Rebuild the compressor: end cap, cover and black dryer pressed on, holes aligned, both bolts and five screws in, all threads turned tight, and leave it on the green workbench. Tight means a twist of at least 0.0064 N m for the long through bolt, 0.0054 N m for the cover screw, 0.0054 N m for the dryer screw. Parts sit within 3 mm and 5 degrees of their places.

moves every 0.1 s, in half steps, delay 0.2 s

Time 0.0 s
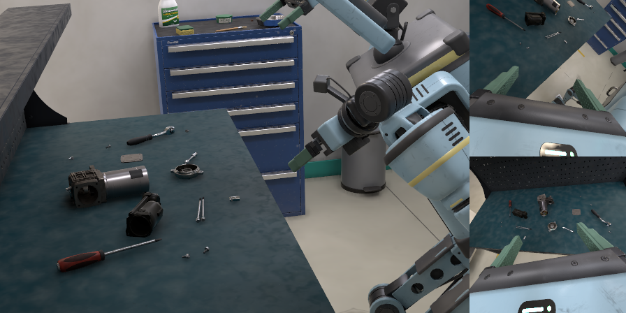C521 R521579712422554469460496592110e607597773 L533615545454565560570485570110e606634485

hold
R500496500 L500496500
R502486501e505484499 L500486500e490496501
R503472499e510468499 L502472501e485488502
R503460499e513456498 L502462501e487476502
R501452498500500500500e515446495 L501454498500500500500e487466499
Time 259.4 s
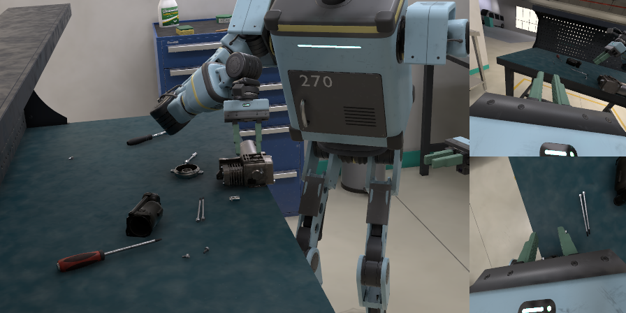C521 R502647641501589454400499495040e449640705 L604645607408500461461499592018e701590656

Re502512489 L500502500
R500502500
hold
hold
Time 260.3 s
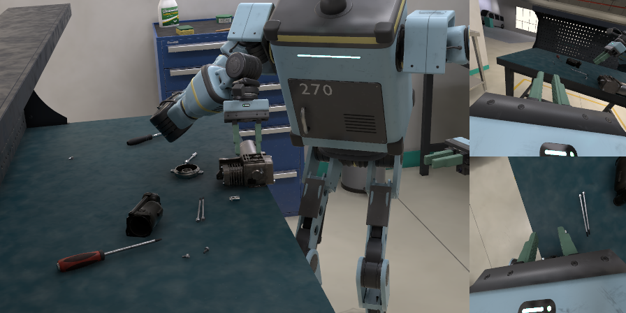C521 R501648641501589454400499495040e449642702 L604645607408500461461499592018e700590656

R389514557509478508500
R389512564509478508500
R395512570511478509500
R400512571511480509500
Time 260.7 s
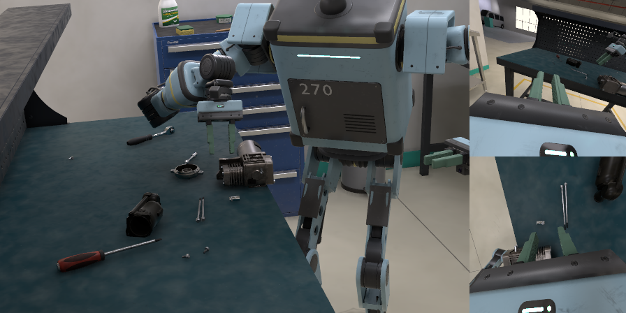C521 R479650653502592460402494480040e435634728 L604645607408500462462500592018e700590656

R408512568509482508500
R415512564508482507500
R422510561509482505500
R427508556509484505500
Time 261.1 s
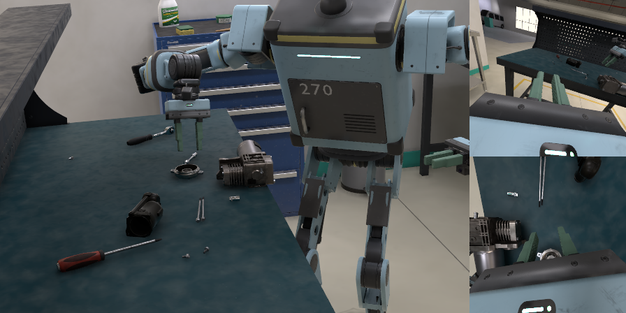C521 R459653669502594467407490465040e429614757 L604645607408500462462499592018e700590656

R426508554506484506500e521358559
R417508557507482504500e531374546
R403508565509480505500e534400537
R395512570510478506500e529432529
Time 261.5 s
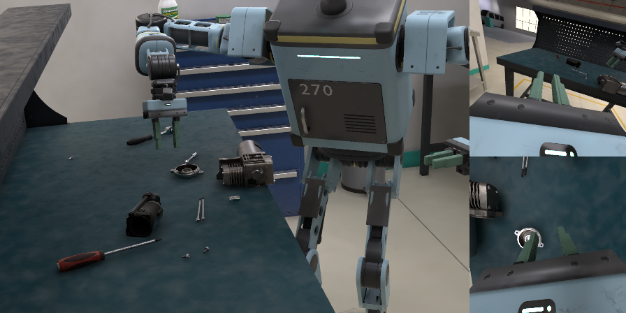C521 R445654679503596472412489454040e431590768 L604646607408500461461499592018e700590656

R395512570510476506500e522462525
R395512570510476506500e515482518
R395512570510476506500
R395512570510476503500
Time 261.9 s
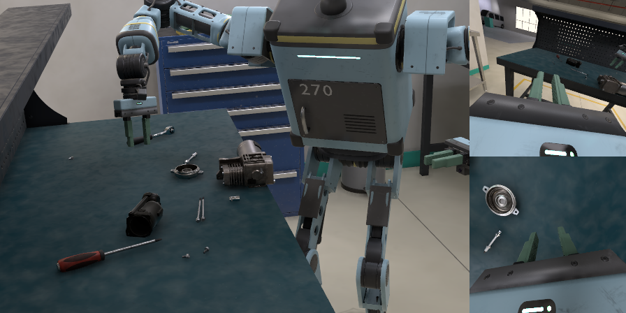C521 R423656695503598479421489440040e437574775 L604645607408500461461499592018e700590656

R395512570510476503500
R396512568511474504500
R396512568512474503500
R396512568511476502500
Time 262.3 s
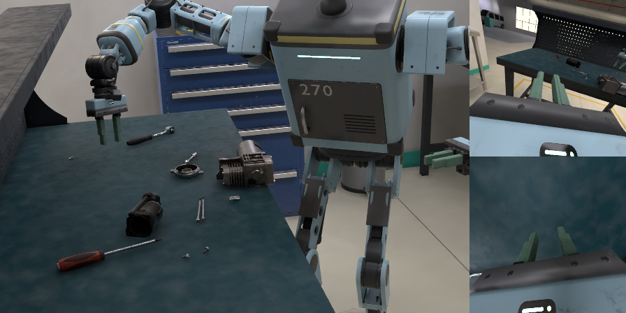C521 R399659711503599486433491426040e438574777 L604645607408500461461499592018e700590656

R396512568511476502500
R398512565510476503500
R403510561510478503500
R424508550509482501500
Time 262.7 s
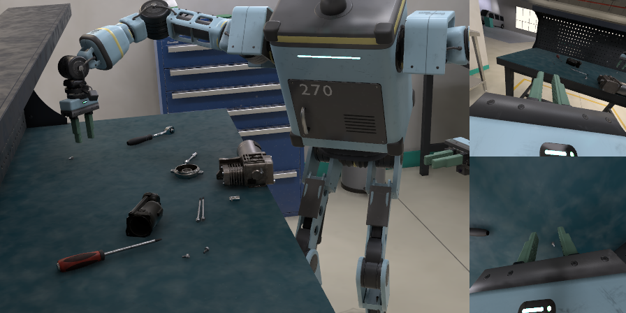C521 R374661728504600495450497413040e433585772 L604645607408500461461499592018e700590656

R463508527
R490504506
hold
hold
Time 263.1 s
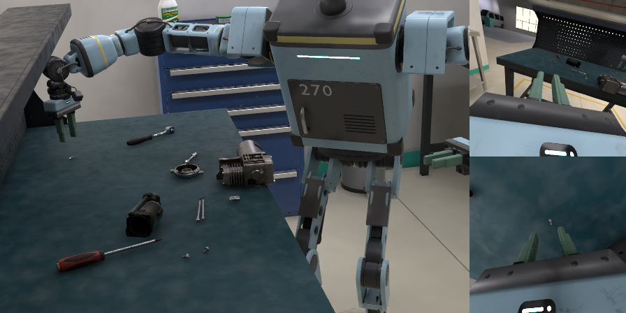C521 R364662735504600498457500410040e431594768 L604645607408500461461499592018e700590656

hold
hold
R493532496500496500478
R485564494500494500500
R487570495502496501500
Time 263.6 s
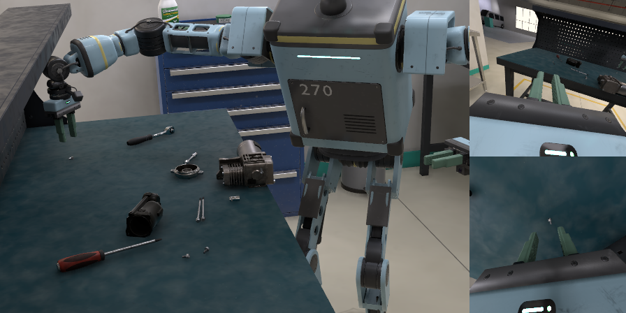C521 R364663735503600499457500410040e430597767 L604645607408500461461499592018e700590656

R493554496501498503500
R498530499
hold
hold
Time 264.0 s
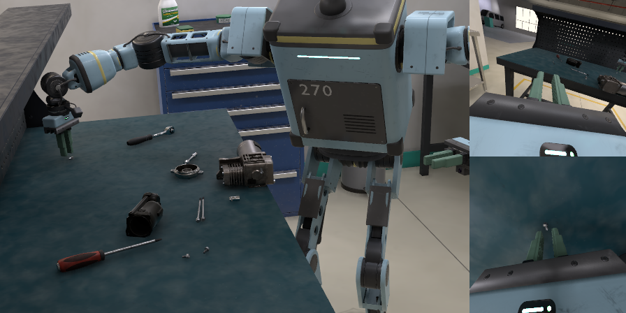C521 R361676734503600499460500408018e429605763 L604645607408500461461499592018e700590656

hold
hold
R500502500
R500506500
R500510500
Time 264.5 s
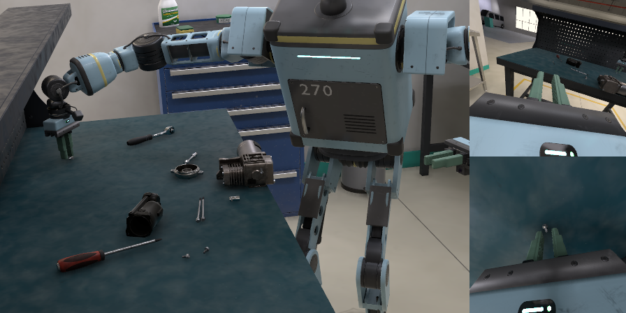C521 R361677734503600499460500408018e429605763 L604645607408500461461499592018e700590656

R500510500
R500508500
R500508500
R500500500
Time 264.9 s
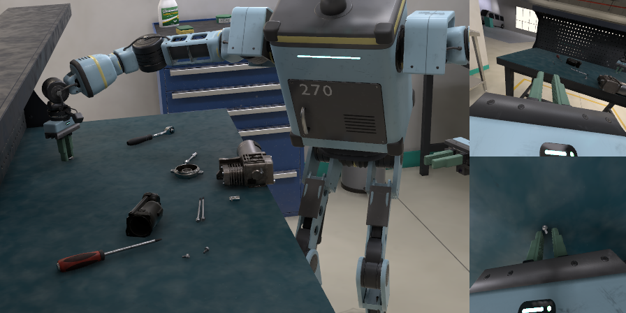C521 R361678734503600499460500408018e429606763 L604645607408500461461499592018e700590656

hold
hold
hold
hold
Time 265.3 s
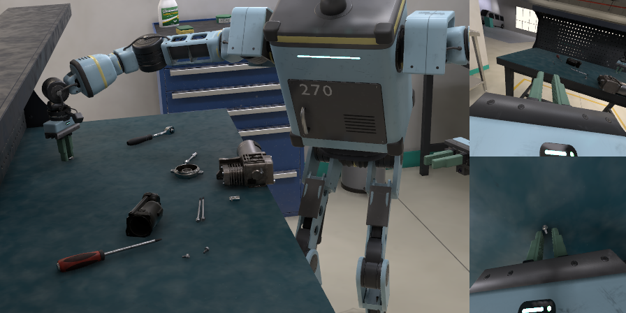C521 R361678734503600499460500408018e429606763 L604645607408500461461499592018e700590656

hold
R502498501499500497500
R501498503
hold
R500500500500498500500
R500500500500498500482
